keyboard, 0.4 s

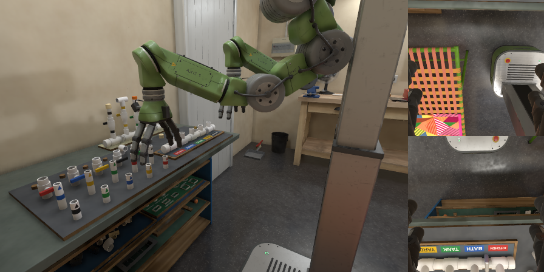R 120 184 878, 0 100 0, -55 0 -84, 126, tips 18 -74 147, 18 74 147, -18 74 147, -18 -74 147. L -138 230 573, 0 100 0, 55 0 84, 126, tips 18 74 147, 18 -74 147, -18 -74 147, -18 74 147. Base. Camera 417, 0 31 95, 100 2 0

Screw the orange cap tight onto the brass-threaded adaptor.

R> a6 r1 w8 e1 L> a10 r5 w3 x15 thumb 0 -12 0 index 0 12 0 middle 0 12 0 ring 0 -12 0
